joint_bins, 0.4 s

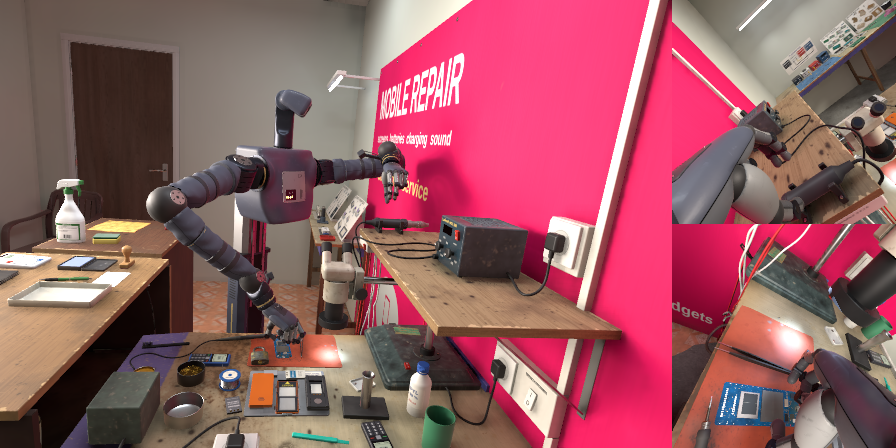R joints 64 71 -120 116 3 -24 76, 365 -275 26, -5 3 -100, 89 45 -3, 30, tips 16 16 107, 16 78 108, 7 44 74, -10 40 66, -21 39 60. L joints 103 53 -82 123 80 -49 32, 490 60 469, 23 -25 -94, -63 70 -34, 46, tips 15 -16 124, 24 -77 126, 6 -77 125, -10 -40 66, -21 -39 59. Torso joints 762. Base. Camera 1062 -1046 630, -56 80 -21, 80 59 9

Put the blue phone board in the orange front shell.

164 121 87 116 154 175 74 80 128 128 128 128 128 128 128 128 128 128 128 128 128 128 128 128 128 128 128 128 128 128 122 128 128 128 128 128 128 128 128 128 128 128 128 128 128 128 128 128 128 128
